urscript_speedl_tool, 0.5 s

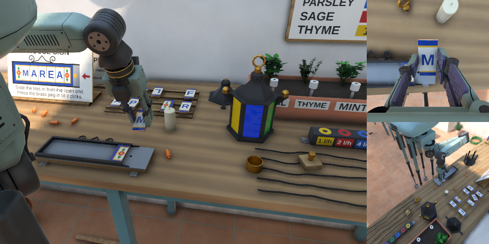R -125 370 591, 13 96 24, 98 -9 -18, 34. Base. Camera 482, -2 55 83, 100 3 0

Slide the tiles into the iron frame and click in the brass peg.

speedl(in_tool([-0.115, 0.006, 0.082, 0.17, -0.46, 0.02]), a=5)
rq_move(203)
set_base([0.000, 0.000, 0.000])
